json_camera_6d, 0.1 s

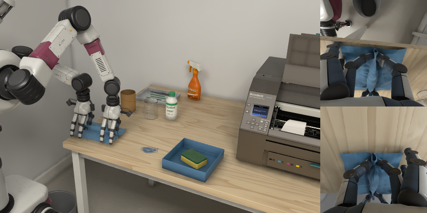R -212 121 1609, -1 91 41, -36 38 -85, 0, tips 0 -9 146, 23 78 145, 0 7 148, -23 77 145. L -355 99 1671, 0 90 44, 43 -40 81, 0, tips 0 12 143, 23 -83 143, 0 -5 143, -23 -82 143. Camera 807, 2 -91 -42
{"right": {"position": [-0.212, 0.121, 1.609], "rotation": [0.934, 0.160, -0.321, -0.358, 0.382, -0.852], "gripper": 0.000, "thumb": [0.000, -0.009, 0.146], "index": [0.023, 0.078, 0.145], "middle": [0.000, 0.007, 0.148], "ring": [-0.023, 0.077, 0.145]}, "left": {"position": [-0.355, 0.099, 1.671], "rotation": [-0.905, -0.191, 0.380, 0.425, -0.396, 0.814], "gripper": 0.000, "thumb": [0.000, 0.012, 0.143], "index": [0.023, -0.083, 0.143], "middle": [0.000, -0.005, 0.143], "ring": [-0.023, -0.082, 0.143]}}

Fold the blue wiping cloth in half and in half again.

{"right": {"position": [-0.213, 0.109, 1.599], "rotation": [0.935, 0.159, -0.317, -0.354, 0.364, -0.861], "gripper": 0.000, "thumb": [0.000, 0.006, 0.139], "index": [0.023, 0.078, 0.145], "middle": [0.000, -0.015, 0.136], "ring": [-0.023, 0.078, 0.145]}, "left": {"position": [-0.357, 0.088, 1.656], "rotation": [-0.911, -0.183, 0.371, 0.413, -0.377, 0.829], "gripper": 0.000, "thumb": [0.000, 0.003, 0.140], "index": [0.023, -0.078, 0.145], "middle": [0.000, 0.005, 0.138], "ring": [-0.023, -0.078, 0.145]}}
